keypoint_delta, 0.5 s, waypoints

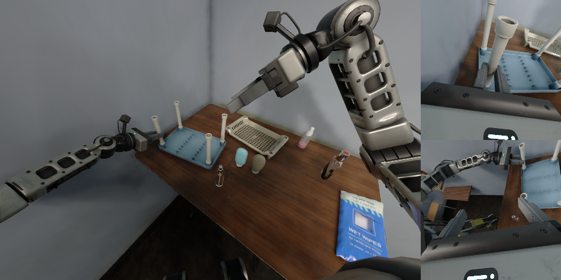R 56 153 286, -78 62 -5, 21 34 92, 110. L -229 410 471, 55 38 74, 80 0 -60, 16. Base. Head -11 43. Camera 506, 0 69 73, 100 0 0

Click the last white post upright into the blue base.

R500500500 L500504500514500489486500511 B500500500 E501500
